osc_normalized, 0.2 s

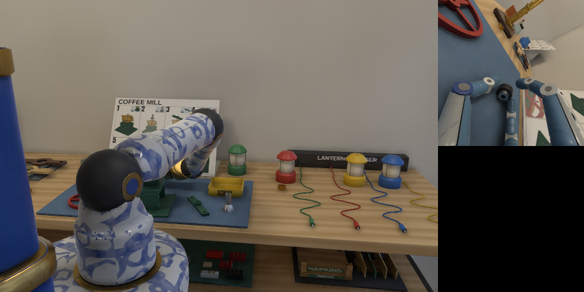R 527 419 38, -25 95 -20, 81 32 49, 38, tips 0 -29 146, 16 9 146, -29 18 146. Base. Camera -398 -445 503, 85 45 -28, 47 -88 0

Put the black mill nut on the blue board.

[0.003, -0.006, 0.018, 0.000, 0.000, 0.000, 0.29, 0.000, 0.000, 0.000, 0.013, 0.008, 0.000, 0.006, -0.004, 0.000, 0.000, 0.000, 0.000]
